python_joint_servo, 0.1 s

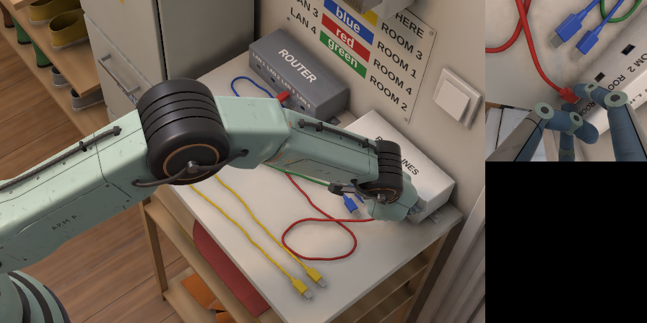R joints 8 50 74 24 30 -50, 692 -59 40, 39 13 -91, 84 36 41, 30, tips 0 29 102, 19 10 147, -16 10 146. Torso joints 290. Base. Camera 156 -559 1149, 24 53 -82, 91 -42 0
arm.servo_j([0.147, 0.867, 1.285, 0.414, 0.524, -0.867])
arm.gripper.move(0.030)
arm.move_thumb(0.000, 0.029, 0.102)
arm.move_index(0.019, 0.010, 0.147)
arm.move_middle(-0.016, 0.010, 0.146)
torso.move(0.290)
base.move(0.000, 0.000, 0.000)

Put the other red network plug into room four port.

arm.servo_j([0.144, 0.872, 1.270, 0.387, 0.540, -0.839])
arm.gripper.move(0.032)
arm.move_thumb(0.000, 0.028, 0.102)
arm.move_index(0.018, 0.010, 0.147)
arm.move_middle(-0.018, 0.014, 0.146)
